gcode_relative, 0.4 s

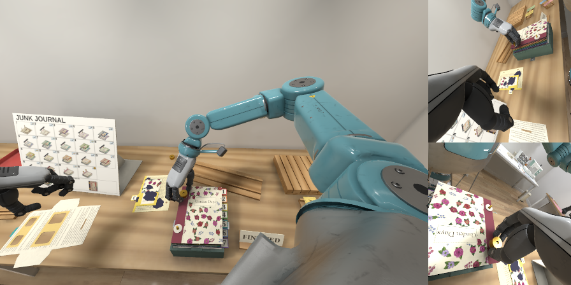R 399 -170 118, 0 -1 -100, -15 99 -1, 23, tips 14 28 124, 24 66 125, 6 66 124. L 548 101 202, 0 0 -100, -1 100 0, 20, tips 17 -22 106, 17 -71 108, 6 -43 74. Base. Head -43 40. Camera 137 -58 555, 56 -52 -64, -68 -73 0

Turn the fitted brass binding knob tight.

T1 G91 G1 X-0.2 Y0.2 Z0.1 A0.1 B0.0 C46.6 S24.6
T1 M100 (thumb) -0.1 -1.0 0.0
T1 M100 (middle) 0.0 0.3 1.1
T2 G91 G1 X0.0 Y0.0 Z0.0 A0.0 B0.0 C0.0 S20.2
